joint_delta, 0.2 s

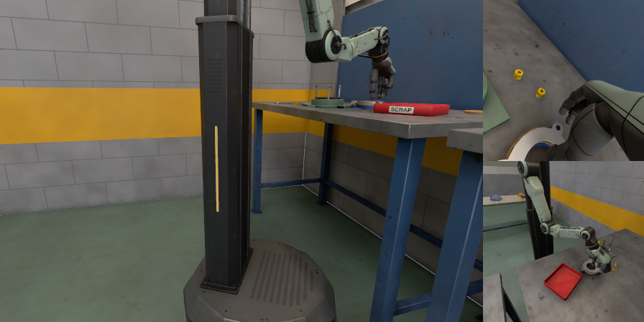R joints -51 17 91 2 -72 -2, 442 495 925, -1 0 -100, 60 80 -1, 57, tips 19 15 150, 29 99 151, 7 84 147, -13 49 79. Torso joints 746. Base. Camera 151 -890 942, -24 94 -26, 97 25 1

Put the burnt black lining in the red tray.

R500500500500500500519t501474498i492524498m500468452r500500500 B500500500
